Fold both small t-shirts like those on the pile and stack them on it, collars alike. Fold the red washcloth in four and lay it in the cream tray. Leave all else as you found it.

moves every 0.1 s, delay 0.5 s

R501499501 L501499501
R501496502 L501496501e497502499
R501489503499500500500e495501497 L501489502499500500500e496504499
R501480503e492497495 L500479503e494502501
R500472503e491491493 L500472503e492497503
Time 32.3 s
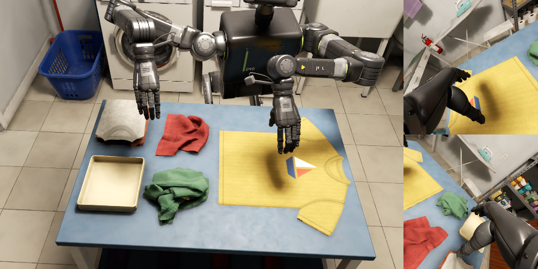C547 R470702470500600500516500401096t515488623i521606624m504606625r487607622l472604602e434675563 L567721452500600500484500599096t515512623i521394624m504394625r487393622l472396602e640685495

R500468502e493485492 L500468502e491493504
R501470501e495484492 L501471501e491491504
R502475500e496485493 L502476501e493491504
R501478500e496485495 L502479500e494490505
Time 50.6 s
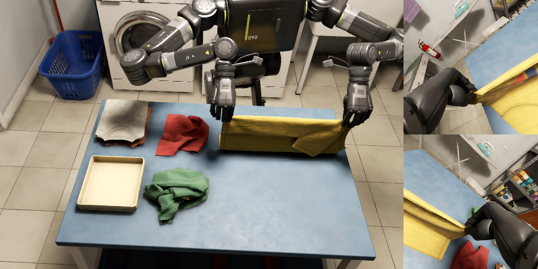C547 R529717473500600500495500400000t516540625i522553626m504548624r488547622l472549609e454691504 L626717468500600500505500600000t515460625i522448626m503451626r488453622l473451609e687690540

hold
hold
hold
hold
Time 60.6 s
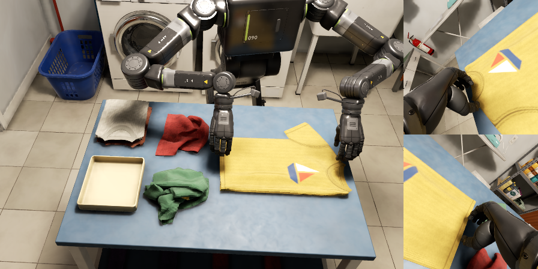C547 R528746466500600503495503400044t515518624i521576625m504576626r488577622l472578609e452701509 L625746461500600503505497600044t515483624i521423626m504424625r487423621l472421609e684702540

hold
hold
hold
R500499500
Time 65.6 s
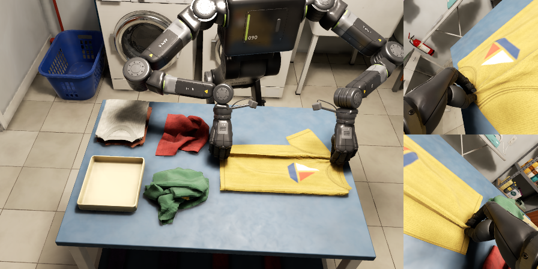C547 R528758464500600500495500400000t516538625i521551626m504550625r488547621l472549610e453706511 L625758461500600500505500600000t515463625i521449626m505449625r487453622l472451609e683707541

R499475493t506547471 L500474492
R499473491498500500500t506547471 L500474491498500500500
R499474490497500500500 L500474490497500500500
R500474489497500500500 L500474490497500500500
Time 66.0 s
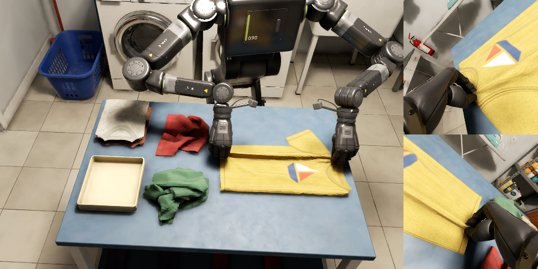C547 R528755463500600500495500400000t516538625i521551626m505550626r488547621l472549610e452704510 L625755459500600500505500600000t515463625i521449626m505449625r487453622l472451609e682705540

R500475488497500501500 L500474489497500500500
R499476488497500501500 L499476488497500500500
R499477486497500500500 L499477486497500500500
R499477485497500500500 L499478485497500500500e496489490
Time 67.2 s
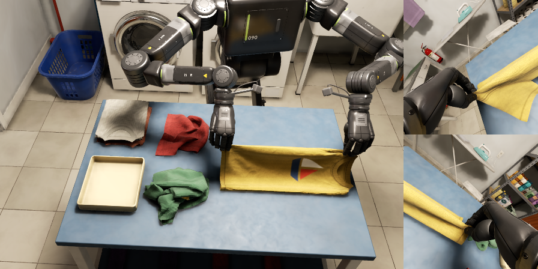C547 R527728448500600491495491401000t517539625i522552626m503548625r488547621l472549610e455694504 L624728444500600491505509599000t515463625i521449626m505449625r487453622l472451609e678696529

R499488479497500500500 L499488479497500500500
R499491481497500500500 L499491481497500500500
R500493485 L500493485
R500494489498500500500 L500494489498500500500
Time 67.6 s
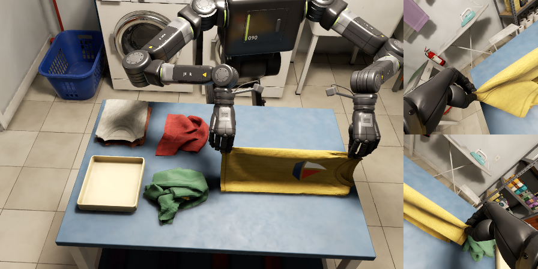C547 R527722440500599487495487401000t517539625i522552626m503548625r488547621l472549610e456691502 L624722435500599487505513599000t515463625i521449626m505449625r487453622l472451609e675693525

R500496494 L500496494
R500498498
hold
L500499501
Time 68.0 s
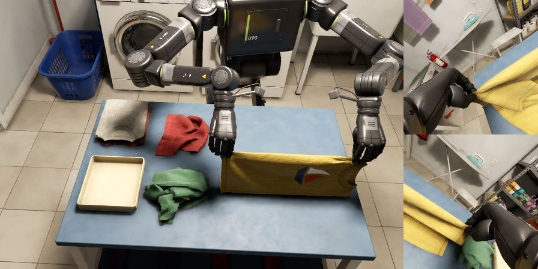C547 R526718431499599484495484401000t517539625i522552626m503548625r488547621l472549610e459690500 L623718427500599484505516599000t515463625i521449626m505449625r487453622l472451609e671692520

R500499501
hold
hold
hold
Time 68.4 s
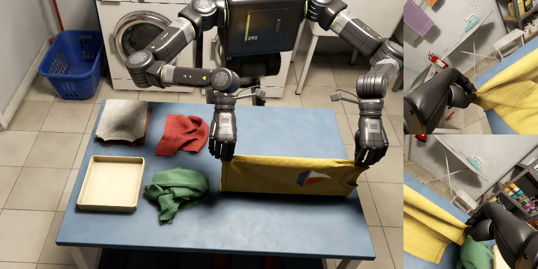C547 R526717428499599483495483402000t517539625i522552626m503548625r488547621l472549610e459690499 L623717424500599483505517598000t515463625i521449626m505449625r487453622l472451609e670692519

hold
hold
hold
hold
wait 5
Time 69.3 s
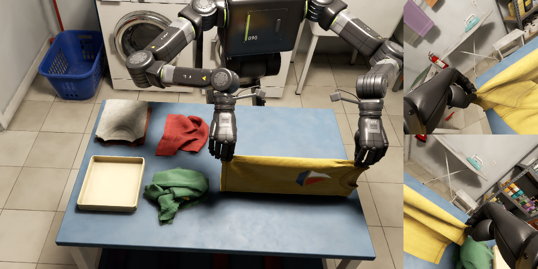C547 R526717428499599483495483402000t517539625i522552626m503548625r488547621l472549610e459690499 L623717424500599483505517598000t515463625i521449626m505449625r487453622l472451609e670692519

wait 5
R500500504 L501500504
R500501507 L501501507
R501503511 L501503511
R501504515 L501504514
R501506518 L501506518
R501508521499500501500 L501508521499500501500
R501510521 L501510522e514505515
R501511521499500500500e493503507 L502511521499500500500
R500512520499500500500 L501513520499500500500
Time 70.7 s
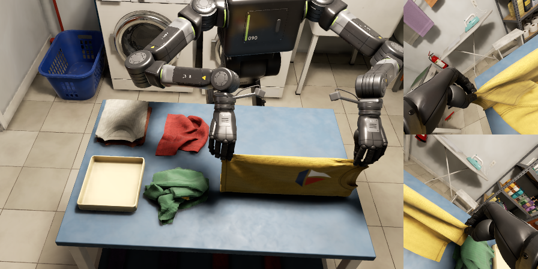C547 R526718431500598483495483402000t517539625i522552626m503548625r488547621l472549610e458691500 L623718427500599483505517598000t515463625i521449626m505449625r487453622l472451609e672693522

R501513520498500500500 L501514520499500500500
R501516519 L501515519498500500500
R501516518498500500500 L501515518
R501516517498500500500 L501516517498501500500
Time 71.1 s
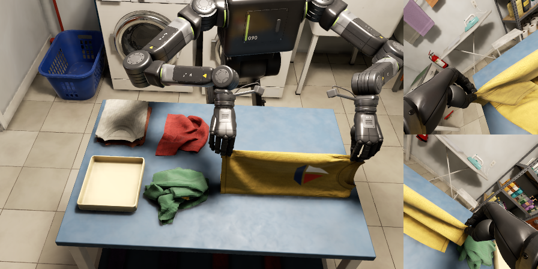C547 R527722438499598482495482402000t517539625i522552626m503548625r488547621l472549610e456693503 L624722434499598482505518598000t515463625i521449626m505449625r487453622l472451609e677695527

R501516518498500500500 L501517517498501500500
R501517517498500500500 L501517517498500500500
R501517517498500500500 L500517517498500500500
R500517517497500500500 L501517517497500500500
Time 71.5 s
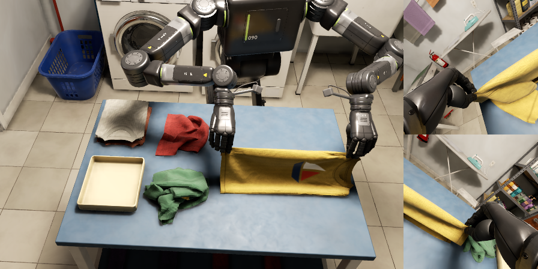C547 R527728446499598480495480402000t517539625i522552626m503548625r488547621l472549610e453695506 L624728441499598479505521598000t515463625i521449626m505449625r487453622l472451609e680698533

R500517517497500500500 L501517517497500501500
R500517516497500500500 L501517517497500501500
R501517516497500500500e498507505 L500517516497500500500
R501518516497500501500 L501518515497500500500
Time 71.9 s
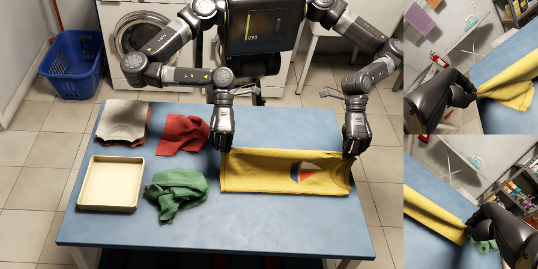C547 R527735452499597477495477403000t517539625i522552626m503548625r488547621l472549610e452699508 L625734447499597477505523597000t515463625i521449626m505449625r487453622l472451609e683702539

R501519515497500501500 L500519515497500500500
R500519514497500500500 L501519514497500500500
R500518513497500500500 L501519514497500500500
R500517512497500500500 L501517512497500500500
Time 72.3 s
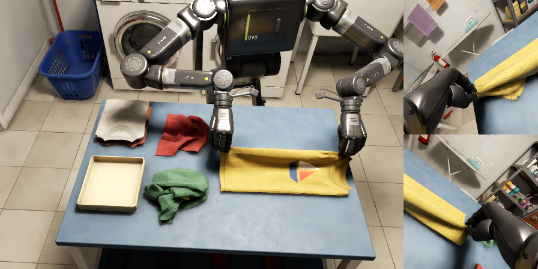C547 R528742458499596472495472404000t517539625i522552626m503548625r488547621l472549610e451703511 L625742454499596473505528596000t515463625i521449626m505449625r487453622l472451609e685706545

R501515510 L500514510e502504509
R500511507499500500500 L500510506499500500500
R500507504499500500500 L500507504499500500500
R500504502 L500504503
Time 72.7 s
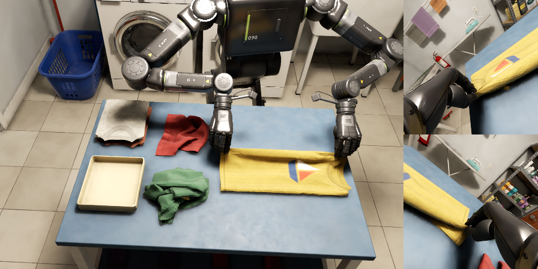C547 R528750464498595468495468405000t517539625i522552626m503548625r488547621l472549610e451707514 L625750459498595469505531595000t515463625i521449626m505449625r487453622l472451609e686710551

hold
L500500500
L500500500
hold
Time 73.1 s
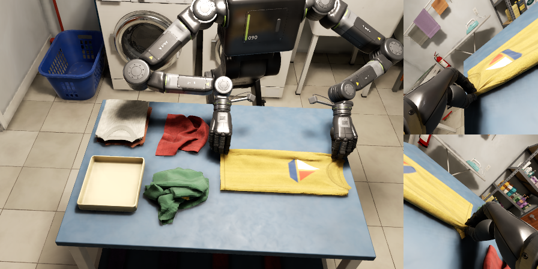C547 R528754466498594466495466406000t517539625i522552626m503548625r488547621l472549610e451710515 L625754462498594467505533594000t515463624i521449626m505449625r487453622l472451609e687711554

hold
R500497499 L500496498
R499494496499500500500 L500493496499500500500
R499490493 L500489492
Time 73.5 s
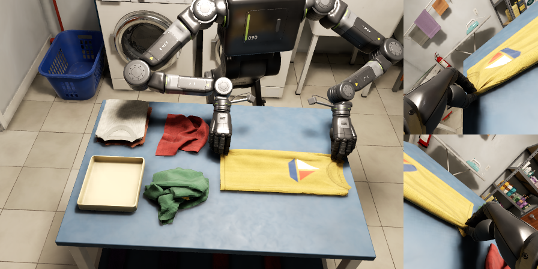C547 R528755467498594466495466406000t517539625i522552626m503548625r488547621l472549610e451710515 L625755462498594466505534594000t515463624i521449626m505449625r487453622l472451609e687712554

R499487490498500500500 L500487490498500500500
R499483486498500500500 L499483486498500500500
R499482483497500500500 L499482483497500500500
R499481480497500500500e500489493 L499481480497500500500
R499483479497500500500 L499483480497500500500
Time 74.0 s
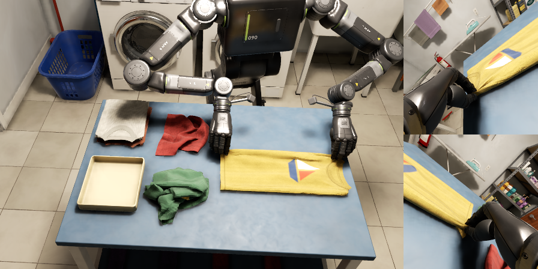C547 R528754466498594466496466406000t517539625i522552626m503548625r488547621l472549610e451709515 L625754461498594466505534594000t515463624i521449626m505449625r487453622l472451609e687711553

R499483478497500500500 L499483479497500500500
R499484479497500500500 L499484479
R499486481 L499486481498500500500
R499489484498500500500 L499489484498500501500e496496489
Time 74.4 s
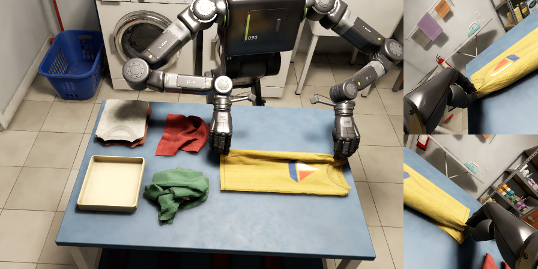C547 R528747459498593462495462407000t517539625i522552626m503548625r488547621l472549610e451707513 L625747454498593463505537593000t515463624i521449626m505449625r487453622l472451609e685710549

R499492488 L500492488498500500500e497497492
R500494492498500500500 L500494491498500500500e498498494
R500496496
hold
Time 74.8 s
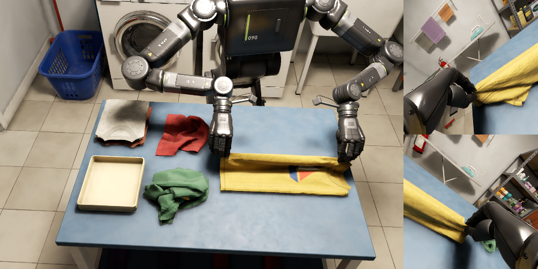C547 R527742451498591460496460409000t517539625i522552626m503548625r488547621l472549610e452704511 L625742447498592460505540592000t515463624i521448626m505449625r487453622l472451609e683709544

hold
hold
L500499501
hold
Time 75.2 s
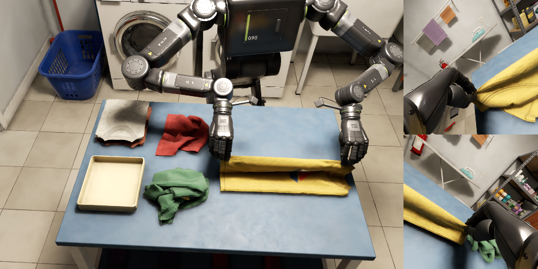C547 R527739446498591458495458409000t517539625i522552626m503548625r488547621l472549610e452703510 L624739442498591458505542591000t515463624i521448626m505449625r487453622l472451609e682708541

hold
hold
R500499502
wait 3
R500501501 L500501502
R500504502 L500504503
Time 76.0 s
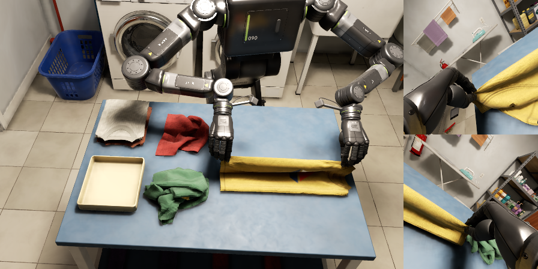C547 R527739446498591458495458410000t517539625i522552626m503548625r488547621l472549610e452703510 L624739442498591458505542591000t515463624i521448626m505449625r487453622l472451609e682708541

R500508504 L500508504
R500510506 L500510505
R500513508 L501513508
R500515511 L501515511
R501514513501500500500e500503503 L501514513501500500500
R501513515 L500513515
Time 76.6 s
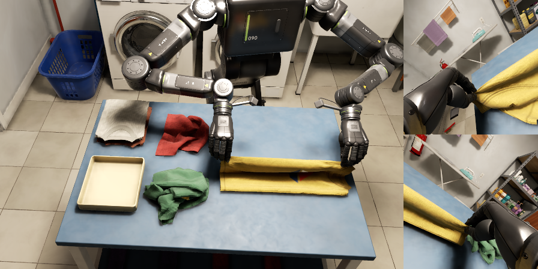C547 R527741447498591458495458410000t517539625i522552626m503548625r488547621l472549610e452704510 L624741442498591458505542591000t515463624i521448626m505449625r487453622l472451609e682709542

R501511516502500500500 L501511516502500500500
R500511518503500500500 L501511517502500500500
R500509518503500500500 L501509517503500500500
R500508518 L501509518503500500500
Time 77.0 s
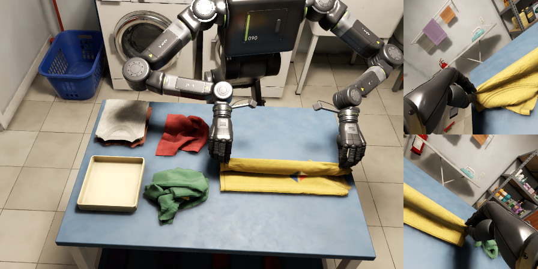C547 R527747450498591458495458409000t517539625i522552626m503548625r488547621l472549610e452706512 L624747446498591458505542591000t515463624i521448626m505449625r487453622l472451609e682712545

R500508518502500500500 L501508519503500500500
R501507518503500500500 L501507519503500500500
R501505516503500500500 L500505517
R501504514503500500500 L501504514502500499500
